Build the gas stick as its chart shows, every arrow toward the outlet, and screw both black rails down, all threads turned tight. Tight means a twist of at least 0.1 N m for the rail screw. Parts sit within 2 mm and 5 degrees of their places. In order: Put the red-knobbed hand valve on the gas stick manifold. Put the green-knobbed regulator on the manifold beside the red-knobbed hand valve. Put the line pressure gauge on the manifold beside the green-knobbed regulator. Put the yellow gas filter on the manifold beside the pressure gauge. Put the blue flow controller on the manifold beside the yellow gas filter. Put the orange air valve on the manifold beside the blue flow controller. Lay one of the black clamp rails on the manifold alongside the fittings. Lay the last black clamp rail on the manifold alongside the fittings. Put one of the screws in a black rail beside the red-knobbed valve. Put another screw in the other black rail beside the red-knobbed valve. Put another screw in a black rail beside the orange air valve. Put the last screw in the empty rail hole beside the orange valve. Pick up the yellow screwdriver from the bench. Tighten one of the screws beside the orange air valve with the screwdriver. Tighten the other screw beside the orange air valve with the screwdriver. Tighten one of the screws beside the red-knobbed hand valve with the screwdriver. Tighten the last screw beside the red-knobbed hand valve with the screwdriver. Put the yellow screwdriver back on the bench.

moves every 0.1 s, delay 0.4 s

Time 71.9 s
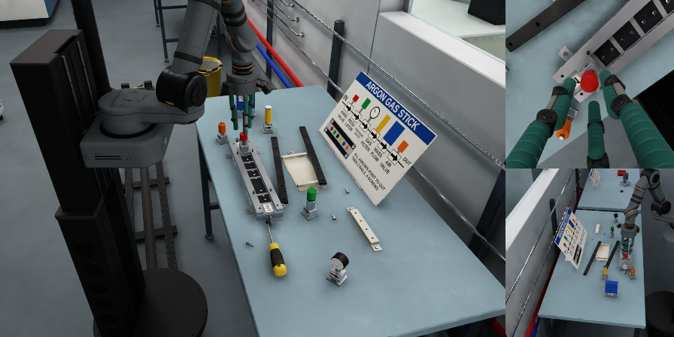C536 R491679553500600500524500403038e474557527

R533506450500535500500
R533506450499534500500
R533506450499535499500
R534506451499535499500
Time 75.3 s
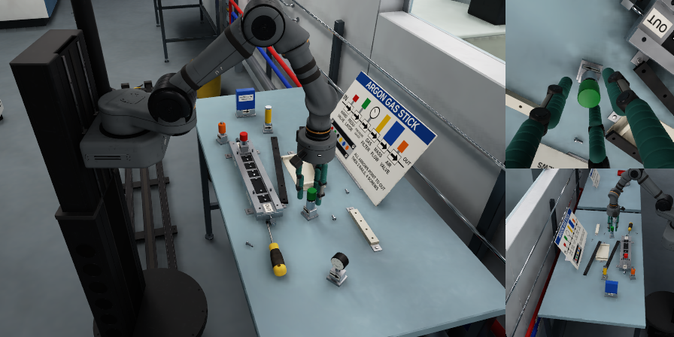C536 R539694479499600500400499499048e505572480

R500500500
hold
hold
hold
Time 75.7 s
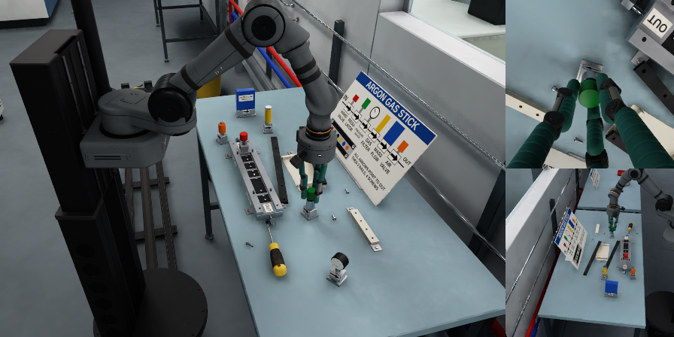C536 R540694479499600500400499499027e505572480

hold
hold
hold
R501500499
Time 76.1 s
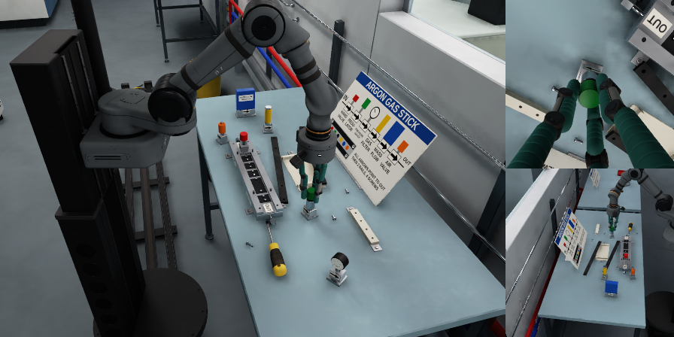C536 R539694479499600500400499499026e505572480

hold
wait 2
R498489502
R494479508500501499500
R483474522500502499500
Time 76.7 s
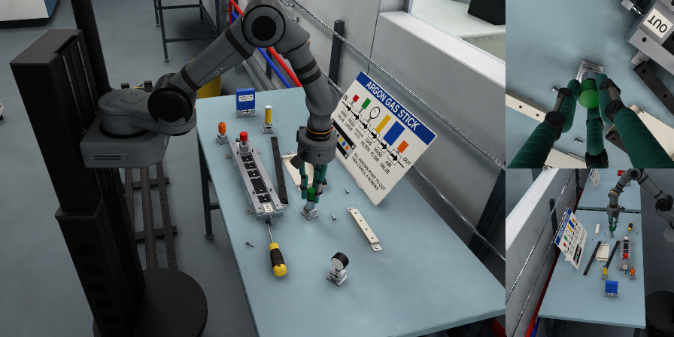C536 R540694479499600500400499499026e505572479

R472475535500504499500
R467483544501505499500
R464491548501506500500
R463495548501506500500
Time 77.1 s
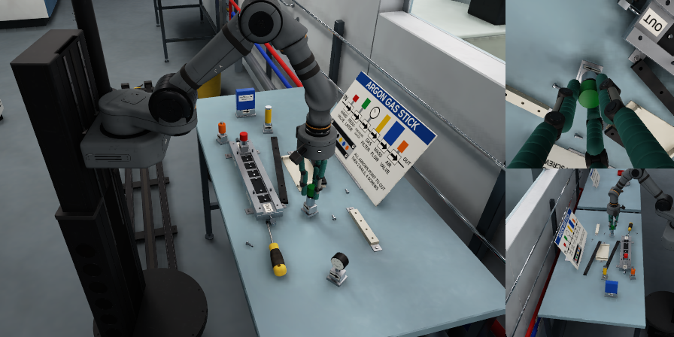C536 R539690480500600500400500500026e502568480

R463496549501506500500
R463496549501505500500
R463496548501505499500
R463496548502506499500e477495523
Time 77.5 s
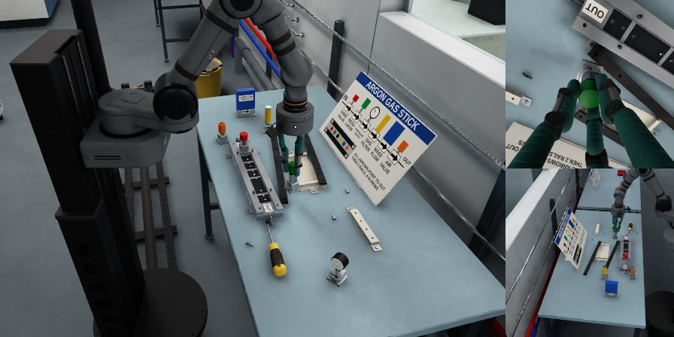C536 R525682498503600500400503507026e491559491

R464496547502506500500e478499517
R467497541502505500500e481501515
R473499535502504500500e486503513
R481503525501503500500e492505511
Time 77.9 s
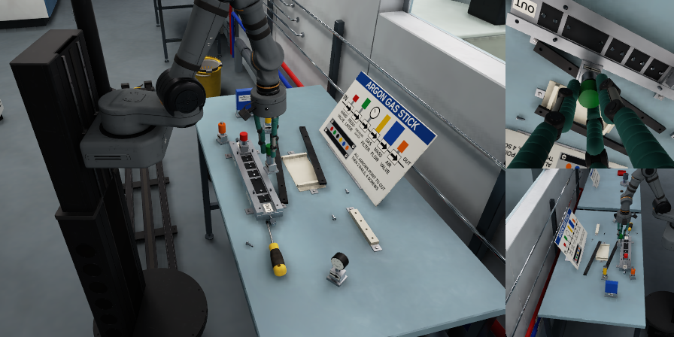C536 R509680519505600501401505516026e481554506

R489506515501502500500e497507508
R495505506
hold
hold
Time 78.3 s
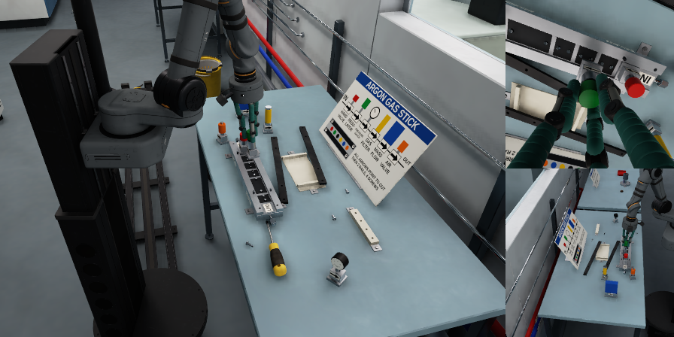C536 R496679537507600502403506523026e472553514

hold
R500499500
R500501501
R499503501
